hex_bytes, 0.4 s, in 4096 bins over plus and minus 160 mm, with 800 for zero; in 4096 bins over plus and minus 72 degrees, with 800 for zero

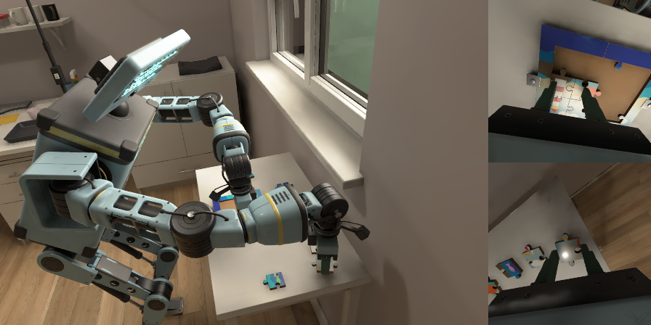R 148 703 575, 0 100 1, -13 1 -99, 43. L -67 717 776, 0 100 0, -20 0 98, 48. Base. Camera 743, -5 54 84, 100 9 0

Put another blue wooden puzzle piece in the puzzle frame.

79978C7CD8087F89D7AD380B8097957FF7FD80D896800800800
